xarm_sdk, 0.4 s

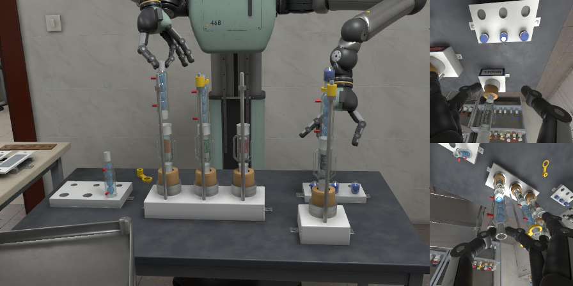R 521 -170 434, 29 19 -94, -54 84 0, 12, tips 0 -16 144, 23 77 145, 0 13 146, -23 78 145. L 487 319 204, 35 -6 -93, 14 99 -1, 70, tips 0 45 143, 23 -103 129, 0 -43 145, -23 -100 131. Base. Camera 1784 99 611, -95 -10 -31, -9 100 -3
right.set_servo_cartesian([521.3, -170.5, 433.7, 179.9, 20.3, -147.4])
right.set_gripper_position(79)
right.move_thumb(0.0, -16.1, 144.1)
right.move_index(23.0, 77.1, 144.7)
right.move_middle(0.0, 13.3, 146.0)
right.move_ring(-23.0, 77.8, 145.0)
left.set_servo_cartesian([487.3, 318.6, 203.6, -179.1, 21.0, 172.3])
left.set_gripper_position(474)
left.move_thumb(0.0, 44.8, 143.4)
left.move_index(23.0, -102.6, 129.0)
left.move_middle(0.0, -43.2, 145.1)
left.move_ring(-23.0, -100.4, 131.2)
base.move(0.0, 0.0, 0.0)

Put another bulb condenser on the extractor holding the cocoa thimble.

right.set_servo_cartesian([521.1, -170.1, 434.1, 179.9, 20.3, -147.4])
right.set_gripper_position(0)
right.move_thumb(0.0, 5.4, 133.6)
right.move_index(23.0, 77.2, 144.6)
right.move_middle(0.0, -18.8, 127.9)
right.move_ring(-23.0, 78.7, 144.8)
left.set_servo_cartesian([487.2, 318.8, 203.5, -179.1, 20.9, 172.3])
left.set_gripper_position(563)
left.move_thumb(0.0, 54.8, 146.4)
left.move_index(23.0, -102.3, 129.4)
left.move_middle(0.0, -52.2, 147.6)
left.move_ring(-23.0, -103.5, 128.1)
base.move(0.0, -0.1, 0.0)
